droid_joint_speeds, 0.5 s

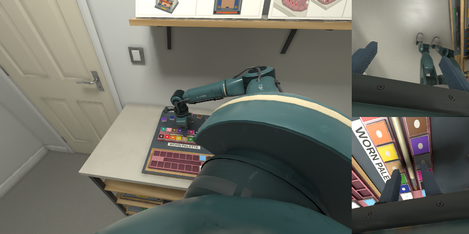R joints 61 80 -88 96 -100 75 -11, 347 -482 58, -16 -9 -98, 51 -86 0, 35. L joints -5 120 15 118 121 -83 32, 347 350 357, 0 0 -100, 0 -100 0, 110. Torso joints 495. Base. Head -52 41. Camera 81 -66 590, 47 -59 -66, -78 -62 0

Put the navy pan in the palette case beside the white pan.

[0.08, -0.48, 0.18, -1.07, 0.22, -0.06, -0.68, 0.68, 0.00, 0.00, 0.00, 0.00, 0.00, 0.00, 0.00, 0.00, 0.000, 0.000, 0.000, 0.000, 0.00, 0.00]
